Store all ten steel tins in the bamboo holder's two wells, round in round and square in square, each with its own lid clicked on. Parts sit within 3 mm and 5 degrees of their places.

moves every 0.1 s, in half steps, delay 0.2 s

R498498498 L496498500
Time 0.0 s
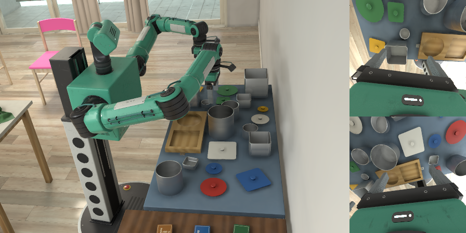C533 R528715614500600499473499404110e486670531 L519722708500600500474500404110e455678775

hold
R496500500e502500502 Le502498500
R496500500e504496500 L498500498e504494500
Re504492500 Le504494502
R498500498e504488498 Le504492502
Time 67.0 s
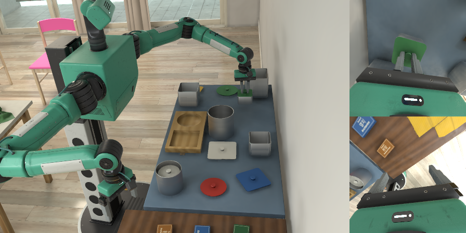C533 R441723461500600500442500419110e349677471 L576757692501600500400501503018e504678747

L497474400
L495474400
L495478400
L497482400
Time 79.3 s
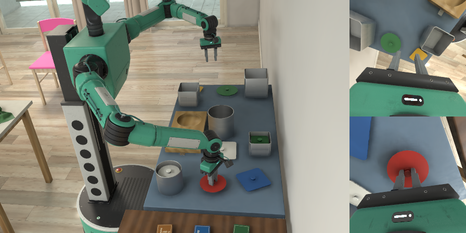C533 R518773541500600500442500418018e434680515 L534723731500600500400500490037e475665804

R448416507
R431432510
R417458512
R404480514
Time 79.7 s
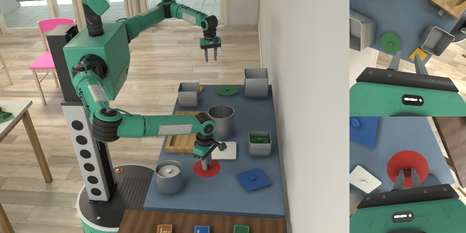C533 R510753543501600500442500419018e422673510 L534723731500600500400500490037e475665804

R402494516
R408500515
R427502512
R450500510
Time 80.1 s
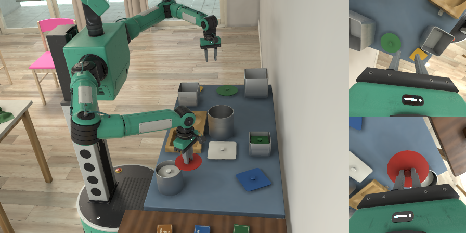C533 R490749546501600500442501419018e405673506 L534723731500600500400500490037e475665804

R475500506
hold
hold
hold
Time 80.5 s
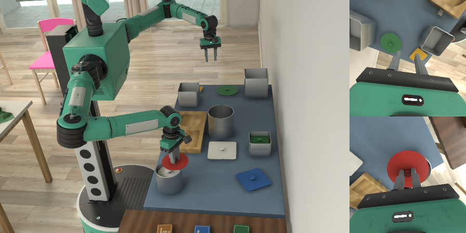C533 R481750548500600501442501419018e400673505 L534723731500600500400500490037e475665804

R480500501
R462504499
R460514497
R468522499
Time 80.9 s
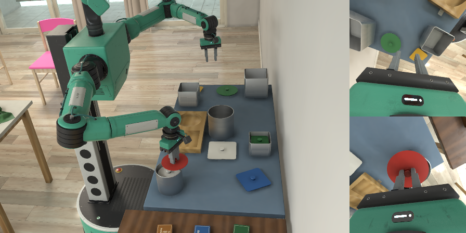C533 R478750548500600501442501419018e396674505 L534723731500600500400500490037e475665804

R484524499
R496520501
R498518502
R498516502
